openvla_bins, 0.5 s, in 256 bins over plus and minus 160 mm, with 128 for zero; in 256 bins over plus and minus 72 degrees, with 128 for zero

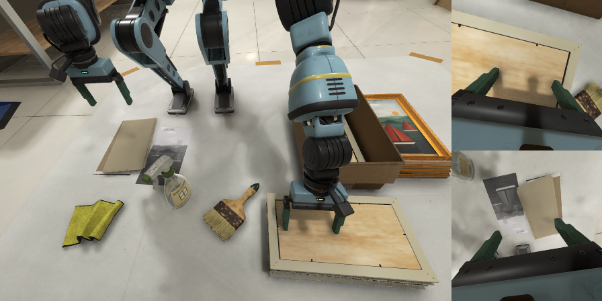R -356 -153 621, 8 65 76, -99 1 10, 110. L 211 189 503, 4 89 45, -99 -2 12, 110. Camera 604, -8 -65 -76

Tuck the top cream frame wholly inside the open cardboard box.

128 128 128 128 128 128 255 125 113 118 128 129 129 255
